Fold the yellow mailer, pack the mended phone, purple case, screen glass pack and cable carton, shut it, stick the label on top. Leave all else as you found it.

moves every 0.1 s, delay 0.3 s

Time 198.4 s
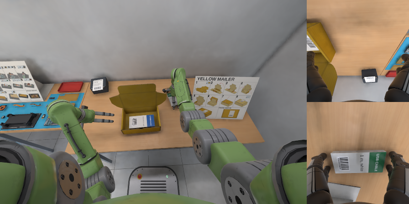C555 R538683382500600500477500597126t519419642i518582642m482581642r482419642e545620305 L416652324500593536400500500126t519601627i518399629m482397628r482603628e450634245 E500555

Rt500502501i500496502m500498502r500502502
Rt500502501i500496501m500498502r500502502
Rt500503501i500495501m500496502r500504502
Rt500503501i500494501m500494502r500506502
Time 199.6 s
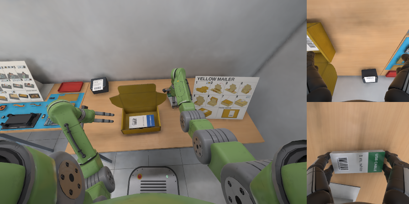C555 R538683382500600500477500597123t519430646i518570646m482569646r482430646e545620305 L416652324500593536400500500126t519601627i518399629m482397628r482603628e450634245 E500555

Rt500517503i500476503m500477504r500525504
Ri500476503m500477504
Rt500515503
hold
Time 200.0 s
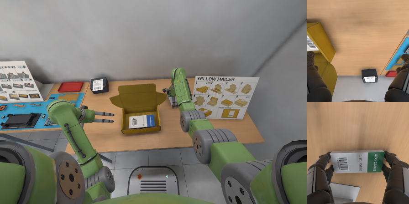C555 R538682382500600500477500597119t519431647i518566647m482566647r482432647e545620305 L416652324500593536400500500126t519601627i518399629m482397628r482603628e450634245 E500555

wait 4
R501485499
R501470499
R500459500
R500459499
R500459500
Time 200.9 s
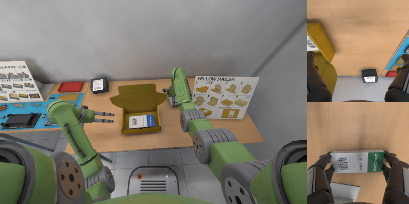C555 R538681382500600500477500597118t519432647i518566647m482566647r482433647e545620305 L416652324500593536400500500126t519601627i518399629m482397628r482603628e450634245 E500555

R500464500
R500477499
hold
hold
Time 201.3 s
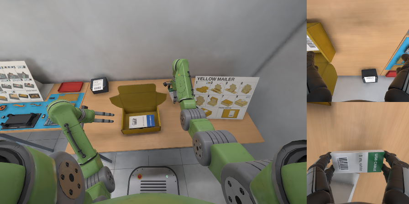C555 R538665382500600501477499597118t519432647i518566647m482566647r482433647e545618306 L416652324500593536400500500126t519601627i518399629m482397628r482603628e450634245 E500555

hold
hold
R500495499 L501495499
R500488499e500489502 L501489499e500490500
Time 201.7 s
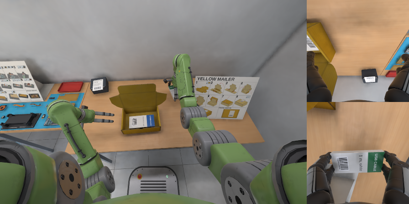C556 R538659382500600500477500597118t519432647i518566647m482566647r482433647e545616307 L416652324500593536400500500126t519601627i518399629m482397628r482603628e450634245 E500555

R501481499e500481501 L500482499e500482500
R501475499e500476501 L500475499e500477500
R501472498e500476502 L500472498e499476502
R500473499e500476502 L501474499e499477501
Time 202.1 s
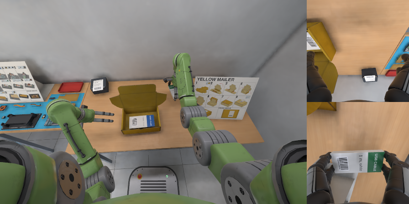C556 R538658382500600500477500597118t519432647i518566647m482566647r482433647e545617307 L416651324500593536400500500126t519601627i518399629m482397628r482603628e450635245 E500555

R500476499e500476501 L500476499e499478501
R500478499e500476501 L500478499e500478500
R500476499e500476501 L500476499e500478500
R501477498e500477501 L501477499e500478500
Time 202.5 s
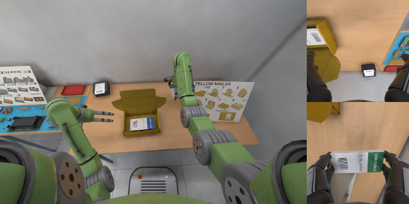C555 R538657382500600500477500597118t519432647i518566647m482566647r482433647e545616308 L416650324500593536400500499126t519601627i518399629m482397628r482603628e450634245 E500555

R501475498e500477501 L500476499e500478501
R501477498e500477501 L500478499e500479500
R500478499e500477501 L500478499e500479500
R500480499e500478501 L501480499e500480500
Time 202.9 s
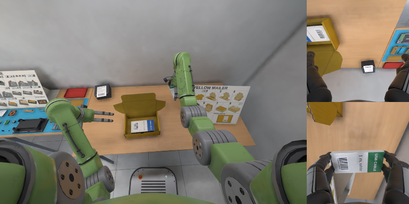C556 R539658382500600500477500597118t519432647i518566647m482566647r482433647e545616307 L416650323500593536400500499126t519601627i518399629m482397628r482603628e450634245 E500555

R500484499e500480500 L501484499e501483499
R500491498e500487500 L500491499e501490499
hold
hold
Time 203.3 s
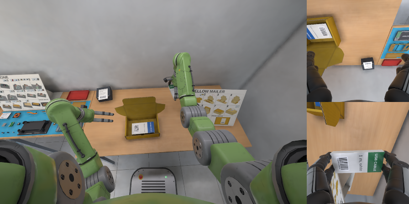C555 R538658382500600500477500597118t519432647i518566647m482566647r482433647e545616307 L416650323500593536400500500126t519601627i518399629m482397628r482603628e450634245 E500555

hold
R501498499
hold
R501498483500494500500
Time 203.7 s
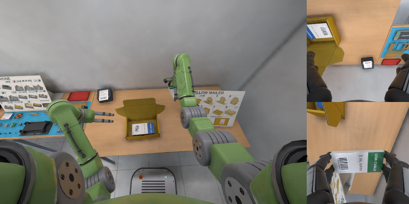C555 R538659382500600500477500597118t519432647i518566647m482566647r482433647e545616307 L416651324500593536400500500126t519601627i518399629m482397628r482603628e450634245 E500555

R502499461500486500500
R502500446500481500500
R503499442500479500500
R502499442499479500500
R502500443498479500500
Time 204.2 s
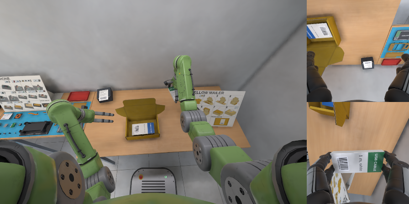C556 R539659375500600500468500595118t519432647i518566647m482566647r482433647e545621301 L416651323500593536400500500126t519601627i518399629m482397628r482603628e450634244 E500555

R497503449498479500500
R490506456499479499500
R481511466499480499500
R472515476498480500500
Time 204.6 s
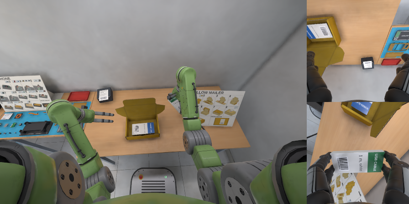C555 R540659352499600501442499582118t519432647i518566647m482566647r482433647e547625280 L416651324500593536400500500126t519601627i518399629m482397628r482603628e450634245 E500555

R463520484498480500500
R457522491499480500500
R453523494500480500500
R453522495500481501500
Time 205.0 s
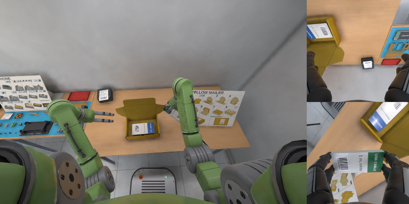C555 R532663338500600501421499561118t519432647i518566647m482566647r482433647e546628267 L416651324500593536400500500126t519601627i518399629m482397628r482603628e450634246 E500555

R453522495500481501500
R453523495500481501500
R453523495501480501500
R453523495501480501500
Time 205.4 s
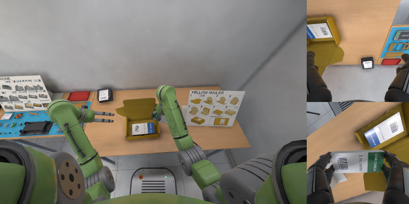C555 R514672335501600500407501537118t519432647i518566647m482566647r482433647e541633267 L416651324500593536400500500126t519601627i518399629m482397628r482603628e450634245 E500555

R452522495501480501500
R453522496501481501500
R467516497501486501500
R485506498
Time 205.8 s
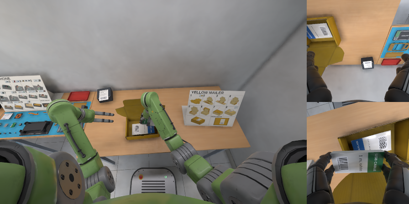C555 R494682333501600499400501509118t519432647i518566647m482566647r482433647e534636269 L416651324500593536400500499126t519601627i518399629m482397628r482603628e450634245 E500555

R498500498500499502500
hold
hold
hold
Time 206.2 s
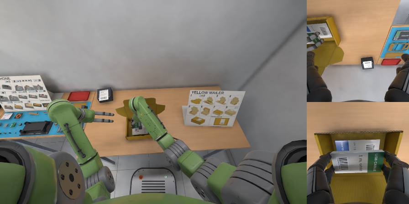C555 R481689332501600500401501490118t519432647i518566647m482566647r482433647e528635272 L416651324500593536400500500126t519601627i518399629m482397628r482603628e450634245 E500555

hold
R500499500
R500500501
Re501484499
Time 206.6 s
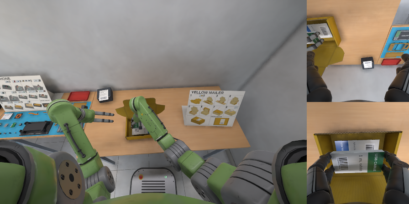C555 R481689332500600500400500490118t519432647i518566647m482566647r482433647e528635272 L416651324500593536400500500126t519601627i518399629m482397628r482603628e450634245 E500555

hold
hold
R501516499
R501531499
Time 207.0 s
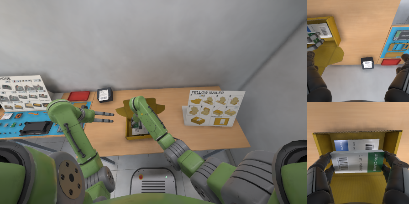C555 R481689332500600500400500490118t519432647i518566647m482566647r482433647e528635272 L416651324500593536400500500126t519601627i518399629m482397628r482603628e450634245 E500555

R501533499
R501524499
R501517499
R501512498
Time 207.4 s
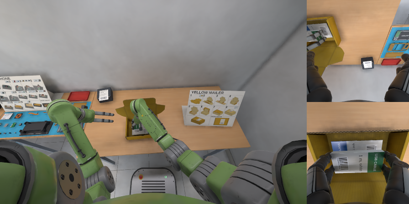C555 R481697332500600499400500490118t519432647i518566647m482566647r482433647e528636272 L416651324500593536400500500126t519601627i518399629m482397628r482603628e450634245 E500555

R501510499
R501509499t500511503i500482503m500482504r500517504
Rt500504501i500494501m500494501r500506501
R501502499t500499500i500501500m500501500r500499500
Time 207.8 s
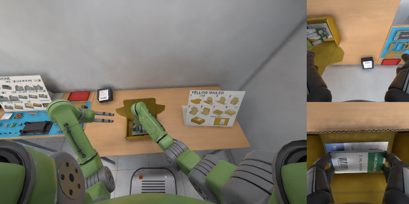C555 R481705332500600499400500490118t519432647i518566647m482566647r482433647e528637272 L416651324500593536400500500126t519601627i518399629m482397628r482603628e450634245 E500555

Rt500499500i500501500m500501500r500499500
Rt500499501i500501501m500501501r500499501
Rt500499501i500501501m500501501r500499501
Rt500495499i500505500m500505500r500495499
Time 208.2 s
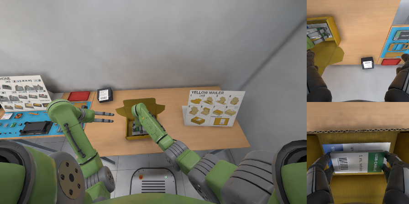C555 R481707332500600500400500490122t519430647i518568646m482569646r482431647e528637272 L416651324500593536400500500126t519601627i518399629m482397628r482603628e450634245 E500555

Rt500494498i500507499m500506499r500494498
Ri500506498m500505498
Rt500498499r500498499
hold
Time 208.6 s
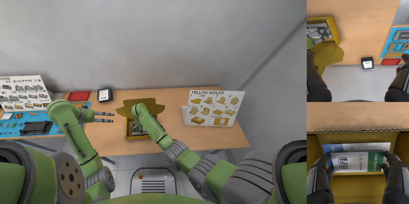C555 R481707332500600500400500490126t519426647i518572647m482573647r482427647e528637272 L416651324500593536400500500126t519601627i518399629m482397628r482603628e450634245 E500555

hold
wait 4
R501477499 L499511502496510502500t500494505i500507504m500507504r500493504
R502456500t500506501i500497501m500498501r500502501 L496522506491521504500t500489509i500512508m500513508r500487508
R509451501500497500500t500511501i500492501m500493501r500508501 L494528508488527505500t500488509i500513508m500513508r500487508
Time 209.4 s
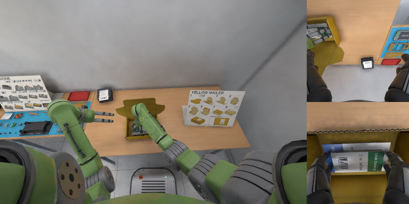C555 R481707332500600500400500490126t519423645i518577645m482576645r482424645e528637272 L416651324500593536400500500126t519601627i518399629m482397628r482603628e450634245 E500555

R520461502500493499500t500514501i500489501m500489501r500512501 L493527508488527506500t500488509i500512508m500512508r500488508
R534473504500488499500t500511501i500489501m500489501r500512501 L494527507488527506500t500489508i500510507m500511508r500489508
R545482506499484500500t500508500i500488500m500488500r500512500 L495527507488527506500t500491507i500512508m500512508r500488508
R552487507499481500500t500505500i500488500m500488500r500511500 L495527506488526505500t500490506i500512506m500512507r500488507
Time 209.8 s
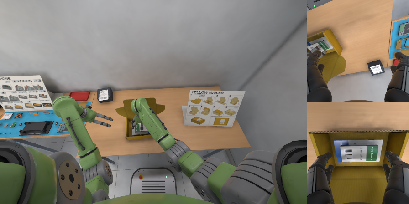C555 R483692333500600500401500487124t519431646i518571646m482572646r482429647e529636271 L414661326504597523404497528126t519590636i518411637m482410636r482590636e447634251 E500555

R554489508500481499500t500504500i500488500m500488500r500511500 L496525506489524505500t500491505i500514505m500513505r500487505
R554490507500481499500t500504500i500488500m500488500r500511500 L498515504494515504500t500492503i500513502m500512503r500488503
R554490507500481499500t500506500i500488500m500488500r500511500 L500505501498506502500t500493501i500511501m500510501r500490501
R554489507500480499500t500507500i500488500m500488500r500511500 Lt500494500i500512500m500512500r500488500
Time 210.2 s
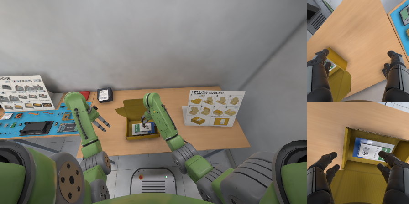C555 R501684336499600500406499465099t519442647i518557646m482557646r482444647e536636269 L411672329502600504422499563126t519577645i518424645m482423645r482577645e443635260 E500555

R554489506500481499500t500508500i500488500m500488500r500511500 Lt500495500i500511500m500511500r500489500
R555490507500481499500t500509500i500488500m500488500r500512500 Lt500493500i500511500m500511500r500489500
R555490507500481499500t500509500i500489500m500489500r500511500 Lt500490500i500511500m500511500r500489500
R554490508500481499500t500509500i500495500m500495500r500505500 Lt500490500i500511500m500511500r500489500
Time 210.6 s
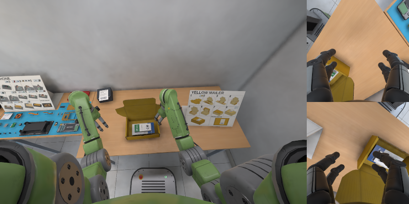C555 R522680339499600501419499441077t519449647i518543646m482543646r482457647e543635266 L411675329500600500429500570112t519568647i518440647m482438647r482562647e442636263 E500555

R550490507500482499500t500510500i500496500m500496500r500504500 Lt500491500i500511500m500511500r500489500
R532494504500488499500t500504500i500499500m500499500 Lt500491500i500511500m500511500r500489500
R512497500t500507499i500486497m500486497r500515497 Lt500491500i500512500m500512500r500489500
Rt500503500i500499500m500499500r500501500 Lt500490500i500512500m500512500r500488500
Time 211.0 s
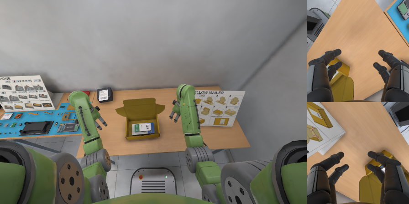C555 R544676343499600500438500422056t519460647i518532647m482532647r482467647e548632267 L411675329500600500428500570088t519557647i518453647m482451647r482549647e442636263 E500555

Rt500504499i500497499m500497499r500503499 Lt500490500i500505500m500510500r500490500
Rt500503500i500506501m500506501r500494501 Lt500491500i500505500m500505500r500495500
Lt500490500m500503500r500496500
Rm500503501 L500499500t500498499i500505499m500505499r500495499
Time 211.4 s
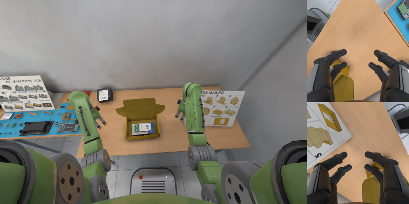C555 R549675343499600500444500417042t518467647i518526646m482526646r482474646e550631268 L411675329500600500428500570063t519545647i518466647m482465647r482535647e442636263 E500555

Lt500488498i500519495m500520495r500480495
Lt500496500i500500499m500501500r500500499
R501499499 L500500499t500496501i500496501r500504501
Lt500500501m500490502r500510502
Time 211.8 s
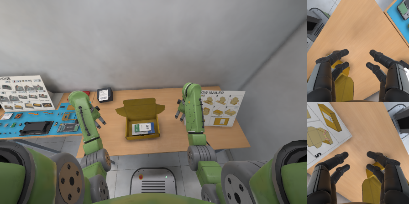C555 R549675343500600500444500417044t518470646i518530646m482530646r482470647e550631268 L411675330500600500428500570050t519536647i518471646m482471646r482529646e442636263 E500555

hold
R495499505500493500500 L504498506500507500500
R486497516500480500500 L511496518500520500500
R478496525500470500500 L517495528500531500500
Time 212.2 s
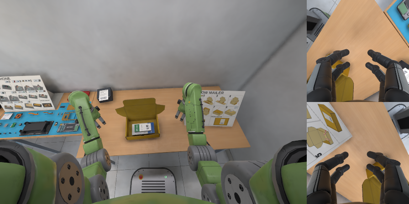C555 R549675343500600500444500417044t518470646i518530646m482530647r482470647e550631268 L411675330500600500428500570044t519531647i518471647m482471647r482529646e442636263 E500555

R476495528500466500500 L519496532500534500500
R476495526500466500500 L519496531500534500500
R475495523501468500500 L520495528501533500500
R473496515501476501500 L523495521501526500500
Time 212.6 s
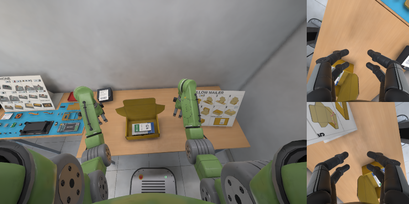C555 R543674351500600500471499404044t518470646i518530646m482530647r482470647e549628274 L415674338500600500453500588044t519530647i518470647m482470647r482530646e441635268 E500555

R472497505501488501500 L527496512501513500500
R472498499 L530498504
R471498496 L531498501
R470499496 L531499501
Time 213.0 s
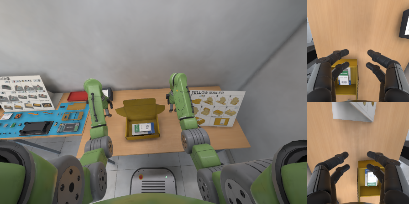C556 R532673358500600499510499400044t518470646i518530646m482530647r482470647e545623283 L424673348499600500492500600044t519530647i518470647m482470647r482530646e442633276 E500555

R470499496 L531499502
R477499497t500505500i500496500m500495500r500505500 L525500501t500494500i500505500m500505500r500495500
R489500498 L513500500
Rt500505500i500496500m500495500r500505500 Lt500494500i500505500m500505500
